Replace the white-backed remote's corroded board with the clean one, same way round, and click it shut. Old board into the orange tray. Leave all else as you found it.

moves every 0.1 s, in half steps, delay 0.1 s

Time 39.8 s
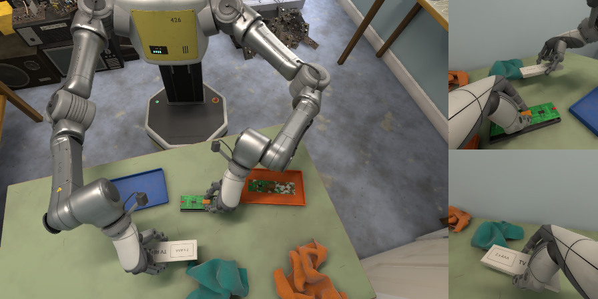C564 R466670256548587503506500400030t513517634i517577635m507549568r489546561e393645351 L494676292447585499496498600002t516464634i517438636m507452573r489455565e575645383

Rt500514498 L501508504494496500500
Rt500514498 L500510503
Rt500514498 L499512501
Rt500514498i501488498 L497512503
Rt500514498 L497508503t501497499i500503499
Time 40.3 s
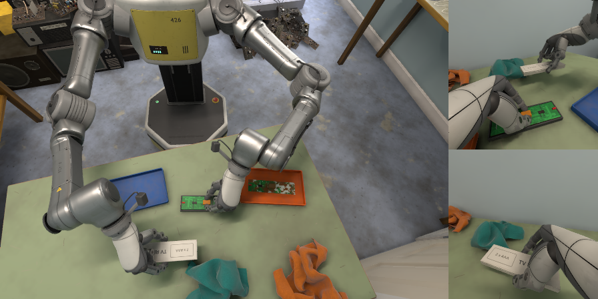C564 R466670256548587503506500400030t513517634i517577635m507549568r489546561e393645351 L494679292448585496494501600002t516464634i517438636m507452573r489455565e576646385

Rt500514498i501487498 Lt500499500i500501500
Rt500514498 L499500501t500501500i500499500
Rt500514498 Li500499500
Rt500514498 Lt500501500i500499500
Rt500514498 Lt500502500i500498500
Rt500514498 L499492501t500503500i500497500
Rt500514498 L499478501t500504500
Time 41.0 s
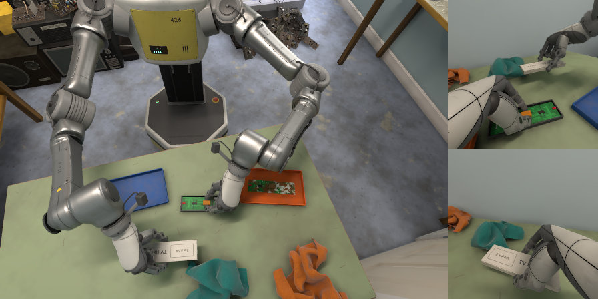C564 R466670256548587503506500400030t513517634i516578636m507549568r489546561e393645351 L494680292447585497494501600005t516465634i517436636m507452573r489455565e576647385

Rt500514498 L497464503t500502500m500500501r500500501
Rt500514498 L497454503t500499500i499498499m500500502r500501504
Rt500514498 L499460501m500500502r500501505
Rt500514498 L499476501t500498500m500500502r500501504
Rt500514498 Lm500500502r500500503
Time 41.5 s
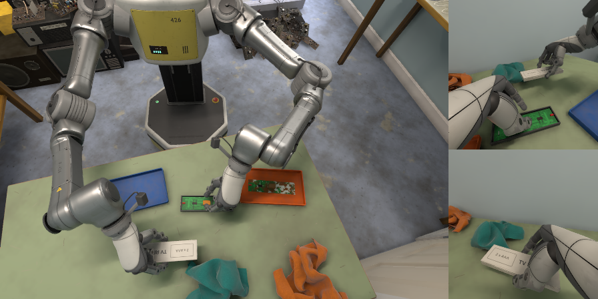C564 R466670256548587503507500400030t513517634i516578636m507549568r489546561e393645351 L494672292447585496494501600008t516467634i517433635m507452575r489456568e576643384

Rt500514498 Lm500500502
Rt500514498 Lm500500502r500500501
R508498517t500514498 L508490503t500498500i500503500m500501503
R524498541503502500500t500514498 L527476502500502500500t501496500i501504500
R543496564504504499500t500514498e490524504 L541464503501504501500i501504500
